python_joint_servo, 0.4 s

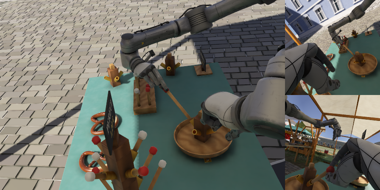R joints 42 47 -32 65 142 -90 -68, 588 -224 188, -39 66 -64, 14 73 66, 5, tips 16 36 134, 17 67 135, 7 48 68, -11 47 60. L joints 64 76 -57 111 128 -50 -37, 579 206 322, -8 -28 -96, -27 93 -25, 12, tips 15 -31 134, 16 -71 136, 7 -47 80, -11 -44 71. Torso joints 725. Base. Camera 835 669 772, -15 -83 -54, -96 26 -13
right.servo_j([0.733, 0.816, -0.557, 1.135, 2.478, -1.579, -1.179])
right.gripper.move(0.005)
right.move_thumb(0.016, 0.036, 0.134)
right.move_index(0.017, 0.067, 0.135)
right.move_middle(0.007, 0.048, 0.068)
right.move_ring(-0.011, 0.047, 0.060)
left.servo_j([1.117, 1.332, -1.001, 1.938, 2.240, -0.868, -0.639])
left.gripper.move(0.012)
left.move_thumb(0.015, -0.031, 0.134)
left.move_index(0.016, -0.071, 0.136)
left.move_middle(0.007, -0.047, 0.080)
left.move_ring(-0.011, -0.044, 0.071)
torso.move(0.725)
base.move(0.000, 0.000, 0.000)

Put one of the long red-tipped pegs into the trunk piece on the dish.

right.servo_j([0.731, 0.800, -0.559, 1.119, 2.474, -1.591, -1.186])
right.gripper.move(0.000)
right.move_thumb(0.017, 0.048, 0.130)
right.move_index(0.019, 0.055, 0.131)
left.move_index(0.016, -0.070, 0.136)
